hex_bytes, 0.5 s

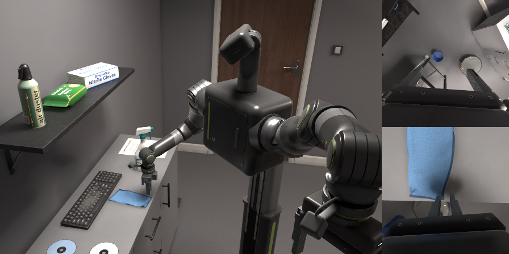R -198 1083 1436, 0 100 1, 6 -1 100, 22. L 223 442 384, 0 100 0, -57 0 82, 110. Camera 1920, 1 45 89, 100 -2 0

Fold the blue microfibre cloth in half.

9F77D07A88198033C0C067FE802801800800800000
